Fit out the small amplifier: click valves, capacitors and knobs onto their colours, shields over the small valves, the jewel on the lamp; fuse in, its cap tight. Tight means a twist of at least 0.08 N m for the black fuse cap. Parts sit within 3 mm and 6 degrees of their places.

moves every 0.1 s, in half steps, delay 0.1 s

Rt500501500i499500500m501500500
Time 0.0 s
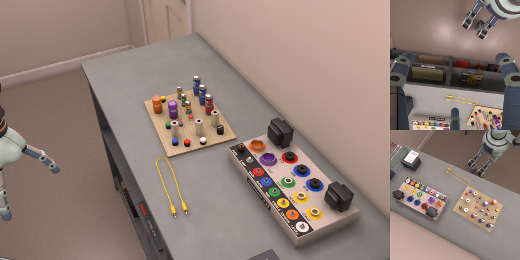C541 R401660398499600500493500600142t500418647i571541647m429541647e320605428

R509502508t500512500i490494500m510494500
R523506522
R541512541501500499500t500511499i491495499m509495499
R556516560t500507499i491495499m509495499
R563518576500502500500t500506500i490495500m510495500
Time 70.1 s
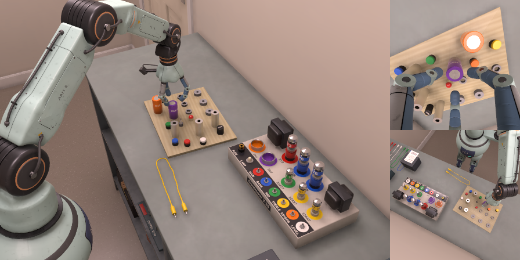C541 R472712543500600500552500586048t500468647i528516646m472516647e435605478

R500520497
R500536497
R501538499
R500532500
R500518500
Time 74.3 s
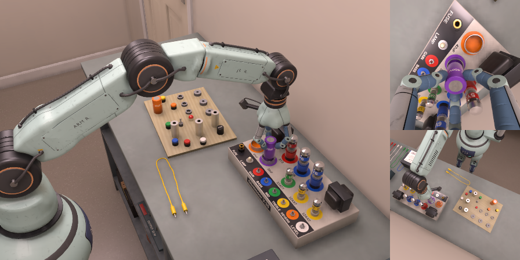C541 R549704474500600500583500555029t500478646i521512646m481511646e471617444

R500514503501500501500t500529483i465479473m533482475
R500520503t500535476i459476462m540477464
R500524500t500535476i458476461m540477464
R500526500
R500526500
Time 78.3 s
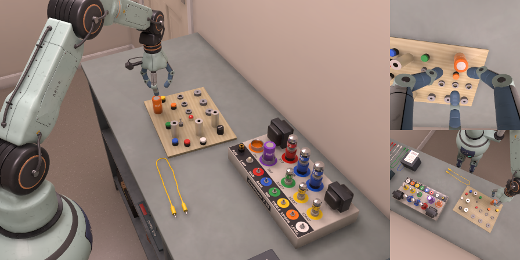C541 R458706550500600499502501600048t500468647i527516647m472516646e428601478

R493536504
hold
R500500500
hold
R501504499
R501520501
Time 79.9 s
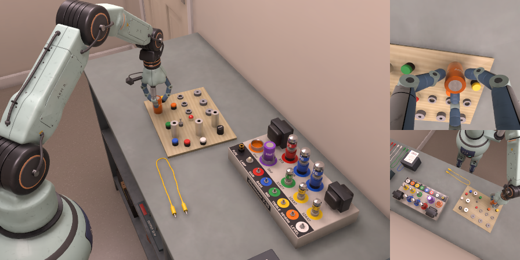C541 R456720551500600500502500600035t500476647i522513647m477513646e429609484

Rt500505497i492495496m506496497
Rt500510495i487492493m511493494
R500498500
R500484500
R503466497
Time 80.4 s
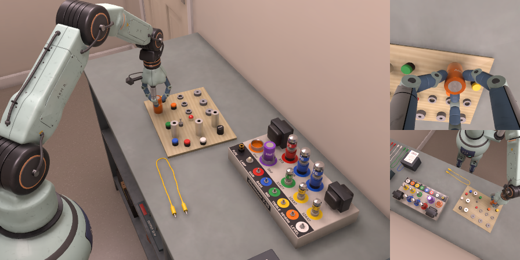C541 R456720551500600500502500600030t500477646i520512646m480511645e429609484

R515450490
R531442477t500510496i487491494m512494495
R551448463500506500500t500512495i486490492m513493494
R562462454500514500500t500513495i484489492m515492493
R570474451500520500500t500514494i483489491m516491493
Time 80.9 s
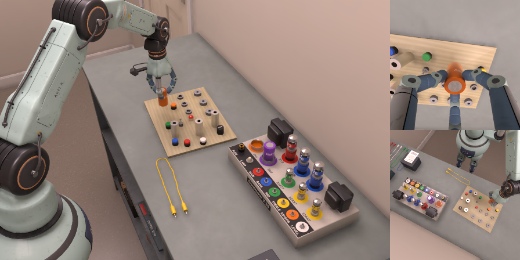C541 R465707545500600500505500600029t500477646i520511646m480511645e430602478

R570482449500524500500
R573486446500528500500
R573490446500528500500
R573494449500530500500
R573496449499532499500
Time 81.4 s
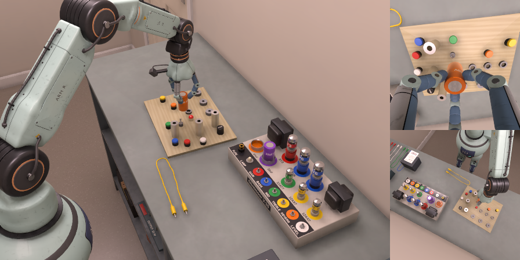C541 R484703531500600501528499596029t500477646i520511646m481511646e438599470

R572496447497534500500
R572496447500534500500
R573498449500532500500
R572500447500532500500
R573502449499534499500
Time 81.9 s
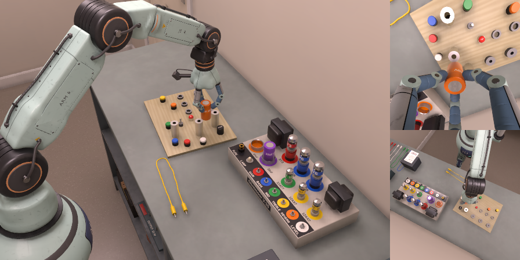C541 R503702517499600500556500583029t500477646i520511646m481511646e447600463

R575500447499532499500
R575500447500530500500
R573502446500530500500i483488491m515491492
R573502446500528500500
R572502447499524499500
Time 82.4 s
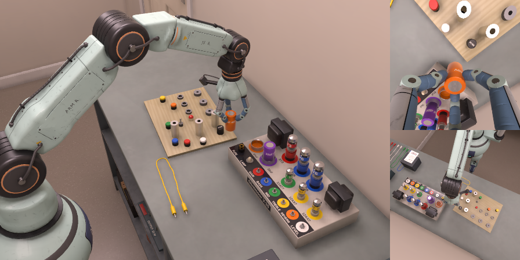C541 R523703503499600500578501563029t500477646i520511646m481511645e457606457

R570502449500520497500
R568504451501518499500
R556506460500510500500
R539508471
R520506486
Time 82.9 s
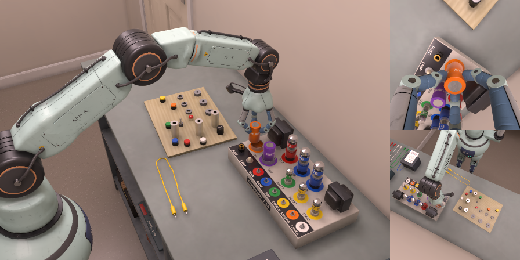C541 R541704490499600500586500550029t500477646i520511646m481511645e466615452

hold
hold
hold
hold
R500504500499500499500t500518492i479485487m519488489
R500510500t500530483i466478473m532481475
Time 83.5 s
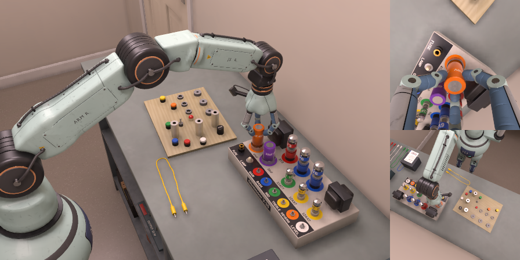C541 R542705489500600500586500550029t500477646i520511646m481511645e468617451

R500518503t500536476i459475462m539477465
R501524501t500537475i459475461
R500526500
R500526500t500536476
R500526500m538476466
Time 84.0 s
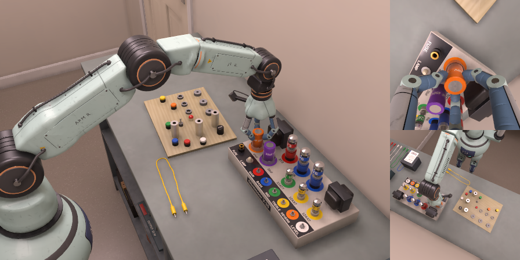C541 R542710489500600499586500551027t500479645i519511645m482511644e469619452

R500532500
R501532499i458476462m539477465
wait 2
R503518500t500519490i475485485m523486486
R501508501t500499500i499499500m501499500
R501508501499500501500t500498500i501500500m499501500
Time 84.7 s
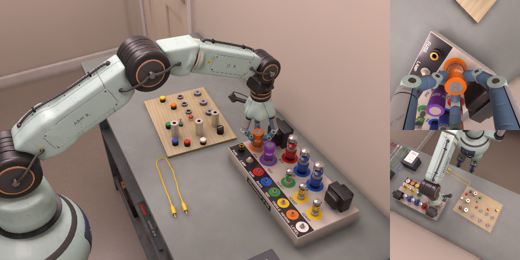C541 R542710489501600500586499551027t500479645i520512645m482512644e469619452

R500506500t500497500i503502500m497502500
R500500500t500498500
R500488500
R500478500t500499500
R500470500t500498501i502501501m497501501
